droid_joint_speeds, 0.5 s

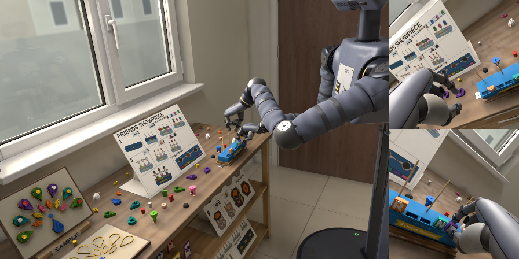R joints -3 21 -26 118 -39 -83 72, 474 -270 798, 34 -23 -91, 68 -61 41, 0, tips 17 53 119, 21 70 126, 6 36 72, -9 33 68, -20 34 62. L joints 63 5 -70 96 32 -88 56, 517 -110 937, 0 0 -100, -93 38 0, 0, tips 16 -45 122, 21 -77 126, 5 -36 72, -9 -33 68, -19 -33 63. Torso joints 685. Base. Camera 577 1147 1443, 9 -93 -36, -99 -5 -10

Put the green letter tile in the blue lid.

[0.00, 0.00, 0.00, 0.00, 0.00, 0.00, 0.00, 1.00, -0.002, -0.014, 0.007, 0.000, 0.016, 0.002, 0.000, 0.000, 0.000, 0.000, 0.000, 0.000, 0.000, 0.000, 0.000, 0.00, 0.00, 0.00, 0.00, 0.00, 0.00, 0.00, 1.00, 0.000, 0.000, 0.000, 0.000, 0.000, 0.000, 0.000, 0.000, 0.000, 0.000, 0.000, 0.000, 0.000, 0.000, 0.000, 0.000, 0.000, 0.000, 0.000]
